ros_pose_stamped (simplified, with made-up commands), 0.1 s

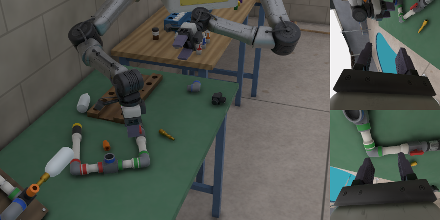R 559 -389 947, -1 -1 -100, -100 -1 1, 53. L 336 -163 1103, 69 -62 -37, -20 33 -92, 53. Base. Camera 1691 -504 1730, -83 17 -53, 21 98 -3
right_pose: {position: {x: 0.5593, y: -0.3889, z: 0.9468}, orientation: {x: 0.710, y: -0.704, z: -0.001, w: 0.005}}
right_gripper: {position: 0.0534}
left_pose: {position: {x: 0.3365, y: -0.1633, z: 1.1028}, orientation: {x: -0.292, y: 0.774, z: -0.499, w: 0.258}}
left_gripper: {position: 0.0531}
base: {forward: 0.0000, left: 0.0000, turn_left: 0.000}

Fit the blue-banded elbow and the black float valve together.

right_pose: {position: {x: 0.5592, y: -0.3889, z: 0.9469}, orientation: {x: 0.710, y: -0.704, z: -0.001, w: 0.005}}
left_pose: {position: {x: 0.3363, y: -0.1633, z: 1.1029}, orientation: {x: -0.292, y: 0.774, z: -0.499, w: 0.258}}
base: {forward: -0.0411, left: 0.0273, turn_left: 0.037}
